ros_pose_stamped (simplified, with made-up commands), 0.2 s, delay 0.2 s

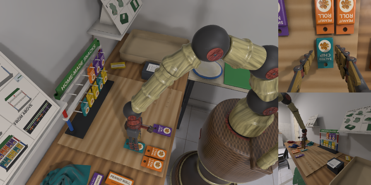R 528 173 851, -8 0 -100, 2 100 0, 59. Base. Camera 401 652 1832, 16 -63 -76, -96 -28 2
pose: {position: {x: 0.5283, y: 0.1732, z: 0.8511}, orientation: {x: -0.011, y: -0.999, z: 0.001, w: 0.043}}
gripper: {position: 0.0587}
base: {forward: 0.0000, left: 0.0000, turn_left: 0.000}

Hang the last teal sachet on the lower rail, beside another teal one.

pose: {position: {x: 0.5253, y: 0.1736, z: 0.8159}, orientation: {x: -0.011, y: -0.999, z: -0.002, w: 0.046}}
